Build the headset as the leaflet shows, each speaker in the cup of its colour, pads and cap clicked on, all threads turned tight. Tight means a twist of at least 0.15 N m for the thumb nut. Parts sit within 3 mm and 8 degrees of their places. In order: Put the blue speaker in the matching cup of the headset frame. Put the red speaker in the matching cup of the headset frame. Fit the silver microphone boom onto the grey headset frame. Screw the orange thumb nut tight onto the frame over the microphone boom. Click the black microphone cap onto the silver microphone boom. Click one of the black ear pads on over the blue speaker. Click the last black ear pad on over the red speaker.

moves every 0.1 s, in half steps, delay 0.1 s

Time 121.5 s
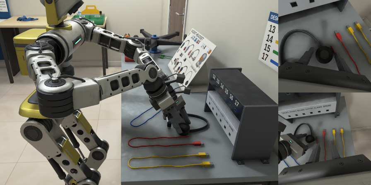C527 R535618434556582511519500402030e449570382 L548647460546582466441500419071e494589544

L504428507
L506418514
L507420519
L509432521
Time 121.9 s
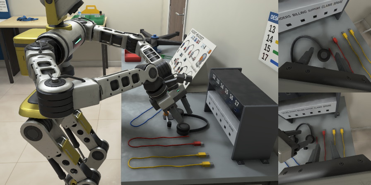C527 R535618434556582511519500402030e449570382 L548633462546582466441500419071e496582547

L506450516
L504472509
L503490503
hold
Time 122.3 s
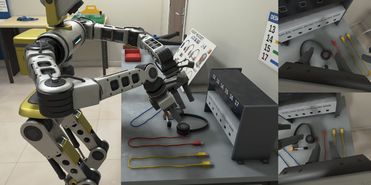C527 R535618434556582511519500402030e449570382 L550622465546582466441500419071e497576551

hold
L498500499
hold
L500500500
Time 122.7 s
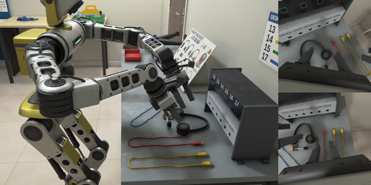C527 R535618434556582511519500402030e449570382 L550621465546582466441500419071e497576551

hold
hold
hold
hold
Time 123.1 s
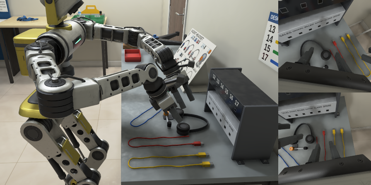C527 R535618434556582511519500402030e449570382 L550621465546582466441500419071e497576551

hold
hold
hold
hold
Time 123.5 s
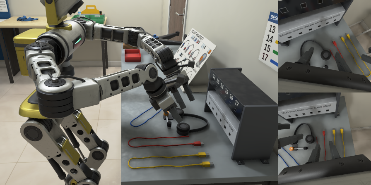C527 R535618434556582511519500402030e449570382 L550621465546582466441500419071e497576551

done
